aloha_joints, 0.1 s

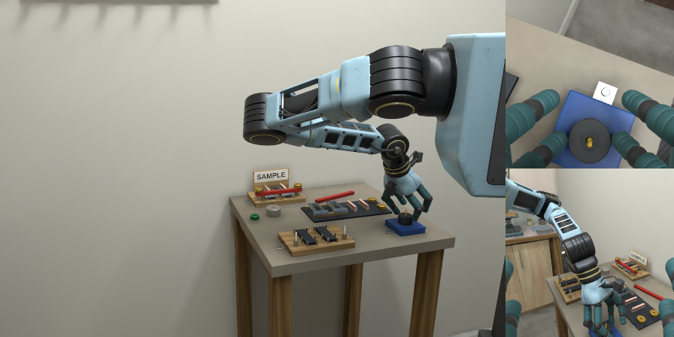R joints -8 52 2 137 125 -55 31, 337 -80 317, 7 100 -7, 100 -7 0, 112, tips 19 -66 131, 19 66 131, -19 66 131, -19 -66 131. L joints 57 60 -89 129 -135 54 -59, 403 113 54, 34 -34 -88, -71 -70 0, 46, tips 19 32 131, 19 -31 131, -19 -26 131, -19 26 131. Torso joints 775. Base. Camera -623 359 468, 94 15 -29, 15 -99 -2
[0.999, 1.055, -1.545, 2.244, -2.355, 0.939, -1.022, 0.41, 0.019, 0.032, 0.131, 0.019, -0.031, 0.131, -0.019, -0.026, 0.131, -0.019, 0.026, 0.131, -0.136, 0.902, 0.042, 2.387, 2.188, -0.958, 0.534, 1.00, 0.019, -0.066, 0.131, 0.019, 0.066, 0.131, -0.019, 0.066, 0.131, -0.019, -0.066, 0.131, 0.775, 0.000, 0.000, 0.000]

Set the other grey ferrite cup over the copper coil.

[1.003, 1.060, -1.543, 2.250, -2.348, 0.943, -1.024, 0.50, 0.019, 0.036, 0.131, 0.019, -0.036, 0.131, -0.019, -0.035, 0.131, -0.019, 0.035, 0.131, -0.136, 0.902, 0.042, 2.387, 2.188, -0.957, 0.534, 1.00, 0.019, -0.066, 0.131, 0.019, 0.066, 0.131, -0.019, 0.066, 0.131, -0.019, -0.066, 0.131, 0.775, 0.000, 0.000, 0.000]
